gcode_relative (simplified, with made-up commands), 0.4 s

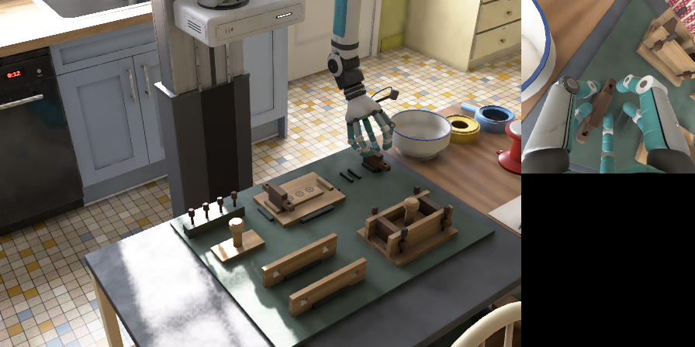R 510 196 84, 63 -1 -78, -26 -95 -19, 51, tips 0 -33 147, 33 -11 147, 20 28 147, -20 28 147, -34 -11 146. Base. Camera 1451 -829 956, -68 46 -57, 57 82 -2

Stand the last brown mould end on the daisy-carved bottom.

G91 G1 X0.2 Y-0.2 Z-20.7 A0.0 B0.0 C0.0 S33.6
M100 (thumb) 0.0 6.6 0.0
M100 (index) -4.7 1.8 0.0
M100 (middle) -2.6 -4.7 0.0
M100 (ring) 4.1 -5.1 0.1
M100 (little) 4.3 1.9 -0.2
